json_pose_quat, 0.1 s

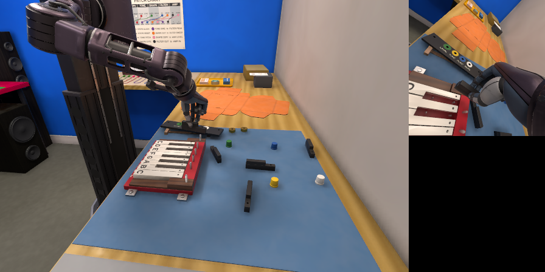R 493 -195 105, 0 0 -100, 8 100 0, 7, tips 12 29 104, 20 48 105, 6 49 105, -8 34 48, -18 35 43. Base. Camera 772 -749 374, -35 82 -46, 92 39 -2
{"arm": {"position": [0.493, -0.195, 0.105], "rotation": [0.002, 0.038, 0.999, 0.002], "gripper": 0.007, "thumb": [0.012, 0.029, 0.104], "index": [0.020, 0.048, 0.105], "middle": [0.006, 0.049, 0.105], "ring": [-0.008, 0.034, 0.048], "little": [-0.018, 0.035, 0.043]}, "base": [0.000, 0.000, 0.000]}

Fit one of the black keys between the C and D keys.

{"arm": {"position": [0.463, -0.213, 0.084], "rotation": [-0.003, -0.097, 0.995, 0.004], "gripper": 0.000, "thumb": [0.014, 0.043, 0.099], "index": [0.018, 0.040, 0.102], "middle": [0.005, 0.042, 0.102], "ring": [-0.008, 0.034, 0.047]}}
